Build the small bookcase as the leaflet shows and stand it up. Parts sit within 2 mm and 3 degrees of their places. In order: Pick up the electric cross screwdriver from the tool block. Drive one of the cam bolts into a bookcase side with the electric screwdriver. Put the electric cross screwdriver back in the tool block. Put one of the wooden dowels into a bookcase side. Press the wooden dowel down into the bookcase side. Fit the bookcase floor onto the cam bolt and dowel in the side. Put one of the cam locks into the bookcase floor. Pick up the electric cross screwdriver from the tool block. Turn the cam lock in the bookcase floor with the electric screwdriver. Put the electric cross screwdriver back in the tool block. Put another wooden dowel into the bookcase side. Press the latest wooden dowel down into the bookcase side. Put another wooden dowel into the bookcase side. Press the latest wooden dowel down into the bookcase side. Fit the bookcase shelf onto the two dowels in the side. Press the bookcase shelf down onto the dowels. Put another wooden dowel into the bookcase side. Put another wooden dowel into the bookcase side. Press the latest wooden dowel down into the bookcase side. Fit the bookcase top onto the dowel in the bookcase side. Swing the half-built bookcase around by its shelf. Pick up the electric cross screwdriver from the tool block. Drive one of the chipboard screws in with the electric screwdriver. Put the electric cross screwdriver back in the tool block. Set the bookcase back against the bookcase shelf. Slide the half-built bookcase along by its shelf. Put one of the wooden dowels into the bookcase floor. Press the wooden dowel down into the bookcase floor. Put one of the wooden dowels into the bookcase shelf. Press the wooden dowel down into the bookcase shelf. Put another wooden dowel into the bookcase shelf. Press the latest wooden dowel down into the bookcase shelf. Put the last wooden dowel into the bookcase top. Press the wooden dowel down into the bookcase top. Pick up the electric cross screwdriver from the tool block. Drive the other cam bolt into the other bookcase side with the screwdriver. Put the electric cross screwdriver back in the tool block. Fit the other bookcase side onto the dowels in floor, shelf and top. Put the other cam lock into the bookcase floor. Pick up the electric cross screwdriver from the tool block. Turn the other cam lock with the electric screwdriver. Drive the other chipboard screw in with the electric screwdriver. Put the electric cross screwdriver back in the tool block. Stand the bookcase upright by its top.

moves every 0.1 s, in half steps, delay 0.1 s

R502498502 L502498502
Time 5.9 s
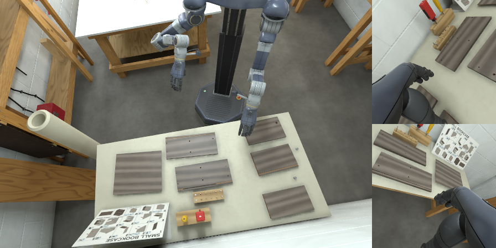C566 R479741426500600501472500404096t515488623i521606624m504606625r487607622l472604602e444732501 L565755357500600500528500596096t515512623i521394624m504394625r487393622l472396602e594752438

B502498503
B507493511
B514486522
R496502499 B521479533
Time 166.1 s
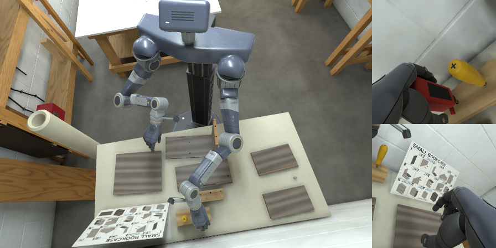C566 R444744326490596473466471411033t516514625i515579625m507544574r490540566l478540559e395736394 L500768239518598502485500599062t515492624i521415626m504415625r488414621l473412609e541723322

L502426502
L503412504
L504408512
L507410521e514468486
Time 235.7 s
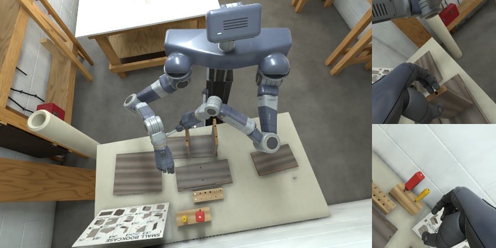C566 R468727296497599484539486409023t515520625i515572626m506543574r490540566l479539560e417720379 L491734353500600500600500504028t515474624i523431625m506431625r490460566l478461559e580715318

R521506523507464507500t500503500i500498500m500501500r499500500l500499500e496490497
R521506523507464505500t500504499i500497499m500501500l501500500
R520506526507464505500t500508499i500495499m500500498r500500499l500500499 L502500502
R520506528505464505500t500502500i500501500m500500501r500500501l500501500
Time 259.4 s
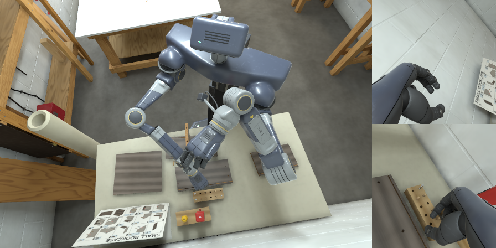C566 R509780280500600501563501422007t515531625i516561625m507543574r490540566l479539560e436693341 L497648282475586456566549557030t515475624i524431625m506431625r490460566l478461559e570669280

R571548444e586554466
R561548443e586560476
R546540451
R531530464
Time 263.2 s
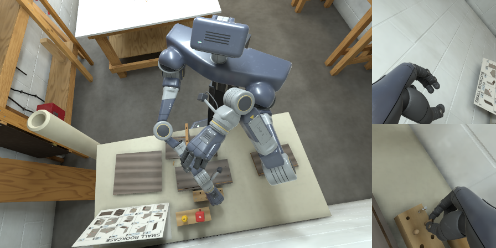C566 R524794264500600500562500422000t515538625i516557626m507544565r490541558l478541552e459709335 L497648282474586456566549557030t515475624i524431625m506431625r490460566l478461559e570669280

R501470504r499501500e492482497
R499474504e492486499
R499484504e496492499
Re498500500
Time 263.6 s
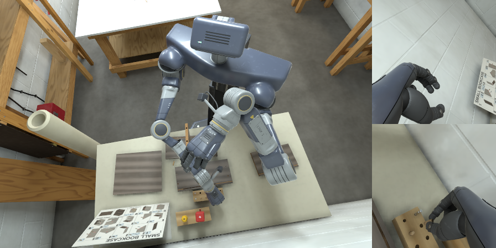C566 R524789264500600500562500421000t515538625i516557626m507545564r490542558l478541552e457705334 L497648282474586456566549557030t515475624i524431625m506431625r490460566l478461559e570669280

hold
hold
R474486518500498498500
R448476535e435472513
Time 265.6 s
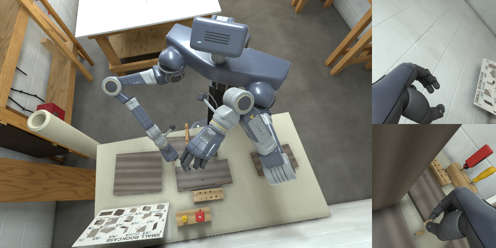C566 R461784325501600499563499422000t515538625i516557626m507545564r490542558l478541552e400691397 L497649282475586456566549557030t515475624i524431625m506431625r490460566l478461559e570669280

R449542589e505550626
R451542585e514538617
R459534572
R467526555
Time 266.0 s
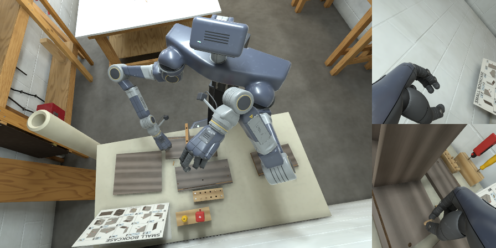C566 R450793344501600500562499422000t515538625i516557626m507545564r490542558l478541552e402700423 L497648282475586456566549557030t515475624i524431625m506431625r490460566l478461559e570669280

R484514528
R495504509
hold
hold
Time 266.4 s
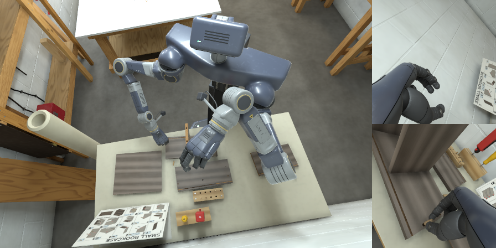C566 R447796350501600500563499422000t515538625i516557626m507545564r490542558l478541552e404701428 L497648282475586456566549557030t515475624i524431625m506431625r490460566l478461559e570669280

hold
hold
R502500502
hold
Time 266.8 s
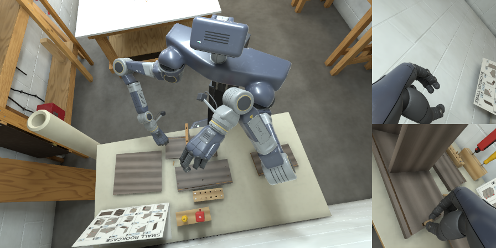C566 R447796350501600500563499422000t515538625i516557626m507545564r490542558l478541552e404701428 L497648282475586456566549557030t515475624i524431625m506431625r490460566l478461559e570669280

R500500500
hold
hold
hold
R504502501
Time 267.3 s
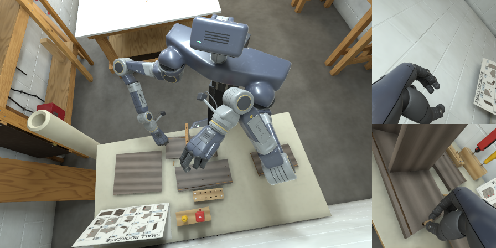C566 R447796350501600500563499422000t515538625i516557626m507545564r490542558l478541552e404702428 L497648282475586456566549557030t515475624i524431625m506431625r490460566l478461559e570669280

R504506501
R502508500
R502506500
R502504502
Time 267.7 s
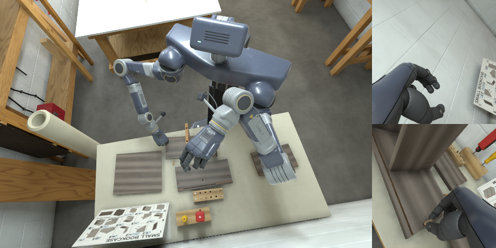C566 R447798349501600500563499422000t515538625i516557626m507545564r490542558l478541552e404703427 L497648282475586456566549557030t515475624i524431625m506431625r490460566l478461559e570669280

R502504502
R500504502
R500504502
R502504502
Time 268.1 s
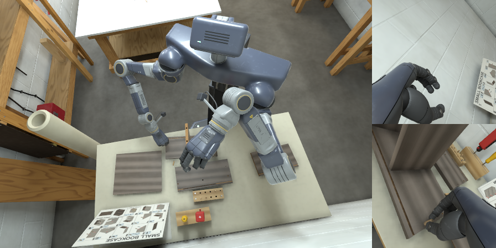C566 R447799350501600500563499422000t515538625i516557626m507545564r490542558l478541552e405704427 L497648282475586456566549557030t515475624i524431625m506431625r490460566l478461559e570669280

R502504500
R502502500
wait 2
Rt501504499i501496499
Rt501500500i500500501
Rt500499500i500502500
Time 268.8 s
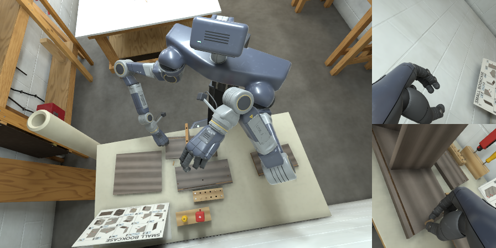C566 R447799350501600500563499422000t515538625i516557627m507545564r490542558l478541552e405704427 L497648282475586456566549557030t515475624i524431625m506431625r490460566l478461559e570669280

Rt500497500i500503499
Rt500496500i500504499
Rt500494499i499506499m500500502r500500502l500500502
Ri499504500m500499505r500499504
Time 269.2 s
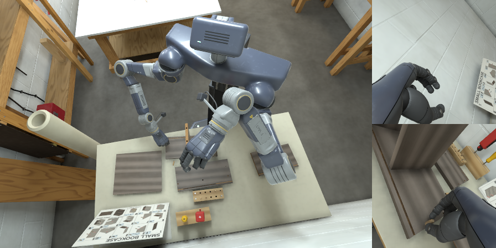C566 R447799350501600500563499422005t515533625i516561626m507545565r490542558l478541552e405704427 L497648282475586456566549557030t515475624i524431625m506431625r490460566l478461559e570669280

Rt500498500i499501500m500500504l501498505
Rm499499506r500500504
Ri500499500m499500505r500501503l500500503
Rm500499504r500500502l500500502
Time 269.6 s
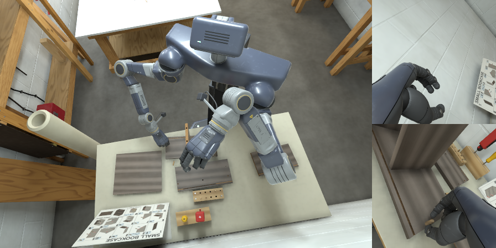C566 R447799350501600500563499422007t515531625i515563626m506543572r490541563l479539557e405704427 L497648282475586456566549557030t515475624i524431625m506431625r490460566l478461559e570669280

Rm500500502r500500502l500500502
R502492502
R504484501m500500501r500499501
R502480502r500499501e501494510
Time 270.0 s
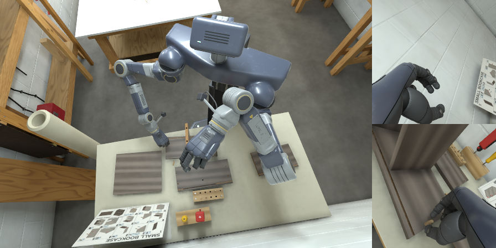C566 R447798350501600500563499422007t515531625i515563626m506543574r490541565l478539559e404703427 L497648282475586456566549557030t515475624i524431625m506431625r490460566l478461559e570669280

R502480502e506502513
R506486497e503504506
R509492491
R513498488
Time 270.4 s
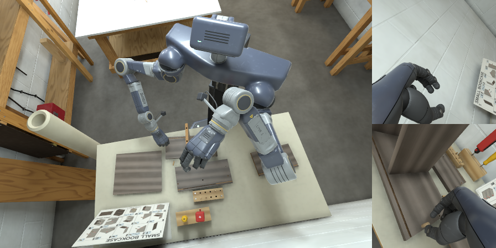C566 R448795349501600500563499422007t515531625i515563626m506543574r490540566l478539559e405703428 L497648282475586456566549557030t515475624i524431625m506431625r490460566l478461559e570669280

R513500488
R511500490
hold
hold
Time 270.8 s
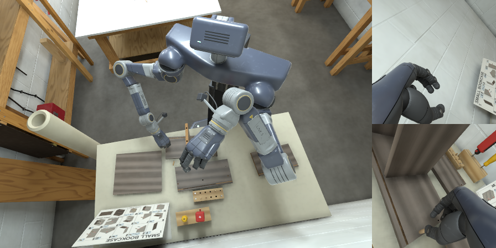C566 R450795346501600500563499422007t515531625i515563626m506543574r490540566l478539559e404704425 L497648282475586456566549557030t515475624i524431625m506431625r490460566l478461559e570669280

hold
R500500502
R500502500
R500506500
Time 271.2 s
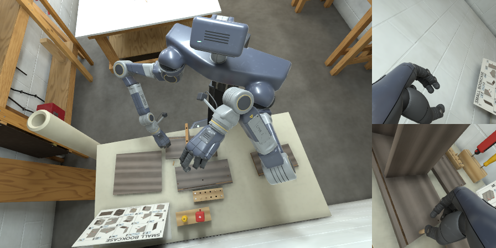C566 R450795347501600500563499422007t515531625i515563626m506543574r490540566l478539559e404704425 L497648282475586456566549557030t515475624i524431625m506431625r490460566l478461559e570669280

R500506500
R500508502
R502510502
R502516502
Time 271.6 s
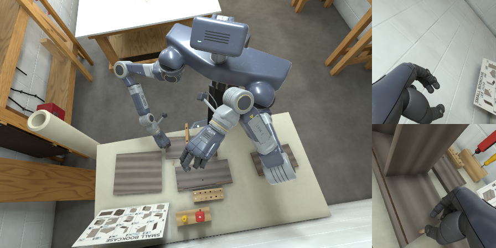C566 R450796346501600500563499422007t515532625i515563626m506543574r490540566l478539559e404705425 L497648282475586456566549557030t515475624i524431625m506431625r490460566l478461559e570669280

R502522502
R500524502
R500528502
R500528502t501500500
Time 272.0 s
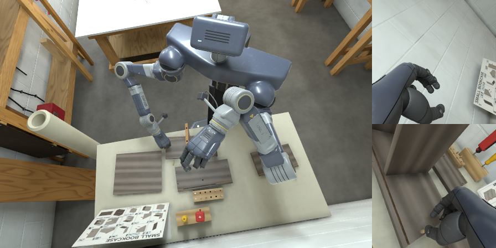C566 R450798346501600500562500422007t515531624i515563626m506543574r490540566l478539559e404706425 L497648282474586456566549557030t515475624i524431625m506431625r490460566l478461559e570669280

Rt501500500
hold
hold
R502506502t500495501i500505500
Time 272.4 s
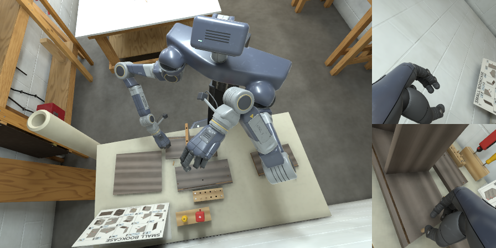C566 R449798346500600501562500422007t515531624i515563626m506543574r490540566l478539559e404706424 L497648282475586456566549557030t515475624i524431625m506431625r490460566l478461559e570669280

R502490502t500485501i500513500
R504474501t500472500i500521500e497482506
R504462497t500472499i500522500
R499466474500504498500t500485499
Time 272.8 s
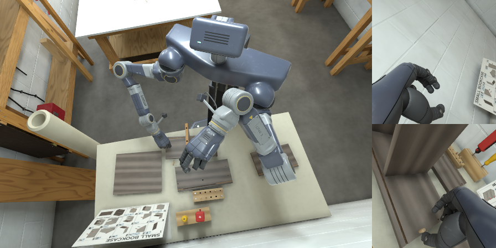C566 R449794346501600500563500422041t516507624i515583626m506543574r490540566l478539559e404702425 L497649281475586456566549558030t515475624i524431625m506431625r490460566l478461559e570669280

R493472444499510496500t500497500
R487474419501514494500
R483472403503516492500e490504427
R488468397503518492500e491498420
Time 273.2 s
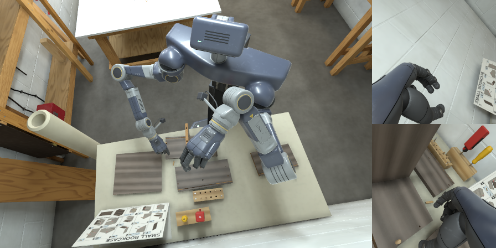C566 R446788330506600501555498416048t515504624i515589626m506543574r490540566l478539559e401703414 L497648282475586456566549557030t515475624i524431625m506431625r490460566l478461559e570669280

R496462398501520492500e495494420
R509458404503524490500e499486417
R522452408502526488500e501476419
R535448415502528488500
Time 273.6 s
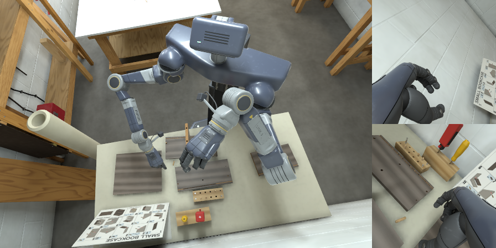C566 R448779308514599502539497408047t515504624i515589626m506543574r490540566l478539559e401699396 L497648282475586456566549557030t515475624i524431625m506431625r490460566l478461559e570669280

R542446420502530486500
R542444420504532485500
R538444418504532485500e522460422
R531446415504530487500e526464426
